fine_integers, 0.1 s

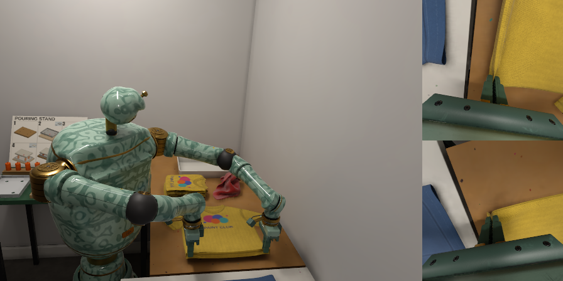R 378 99 44, 1 0 -100, -67 75 -1, 4. L 600 298 43, -1 -2 -100, -65 76 -1, 4. Base. Camera 955 -772 878, -48 81 -34, 84 53 7
37799,9923,4365,-11172,29264,-111,359,59970,29836,4278,10757,-29352,244,353,0,0,0

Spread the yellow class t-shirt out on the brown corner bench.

37650,9893,6112,-11178,29296,-119,71,59862,29821,6198,10751,-29341,243,116,6,-8,-3
